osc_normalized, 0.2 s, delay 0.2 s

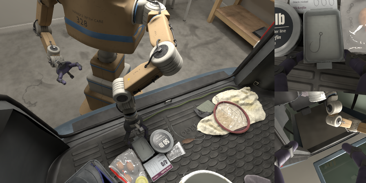R 333 -11 167, 44 83 34, -89 37 27, 85, tips 0 -51 146, 0 50 147. L 463 401 20, 28 41 -87, 82 -57 0, 65, tips 0 48 146, 0 -34 146. Camera 726 440 800, -55 -16 -82, -36 93 6

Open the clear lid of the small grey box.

[0.005, 0.010, -0.002, -0.003, 0.002, 0.014, -0.34, 0.000, 0.000, 0.000, 0.000, 0.000, 0.000, -0.014, -0.026, 0.108, 0.000, 0.000, 0.000, 0.21, 0.000, 0.000, 0.000, 0.000, 0.000, 0.000]
